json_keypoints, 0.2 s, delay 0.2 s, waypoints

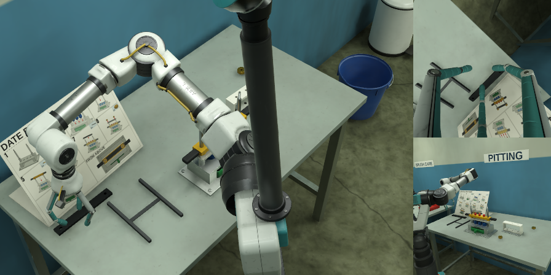R 530 -198 116, 0 0 -100, 83 -56 0, 57, tips 0 -35 199, 30 18 199, -30 17 200. Base. Camera 201 786 1503, -3 -68 -74, -100 4 0
{"arm": {"points": [530.0, -198.7, 235.9, 498.1, -176.4, 116.0, 562.1, -219.8, 115.9], "thumb": [0.0, -35.2, 199.4], "index": [30.3, 17.5, 199.1], "middle": [-30.4, 17.5, 199.7]}, "base": [0.0, 0.0, 0.000]}

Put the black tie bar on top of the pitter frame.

{"arm": {"points": [536.5, -288.1, 175.9, 507.3, -262.7, 55.9, 565.2, -314.2, 55.9], "thumb": [0.0, -35.3, 199.3], "index": [30.4, 17.6, 199.1], "middle": [-30.4, 17.6, 199.7]}, "base": [-0.2, -1.0, 0.000]}
